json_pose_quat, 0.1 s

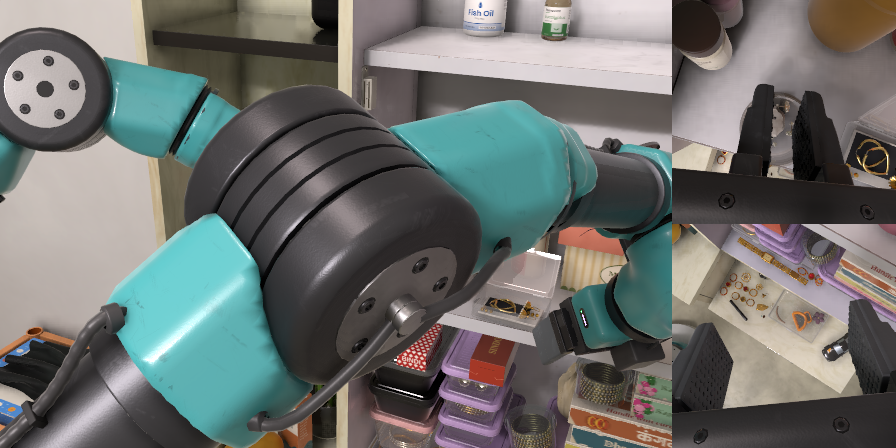R 774 -241 1035, 27 61 -75, 91 -42 -1, 80. L 816 10 1027, 55 39 -74, 58 -82 0, 17. Camera 174 -567 1444, 58 71 -40, 78 -63 0
{"right": {"position": [0.774, -0.241, 1.035], "rotation": [0.194, -0.788, -0.504, -0.297], "gripper": 0.080}, "left": {"position": [0.816, 0.010, 1.027], "rotation": [0.108, -0.890, -0.283, -0.342], "gripper": 0.017}}

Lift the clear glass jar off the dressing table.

{"right": {"position": [0.774, -0.237, 1.035]}, "left": {"position": [0.814, 0.009, 1.034]}}
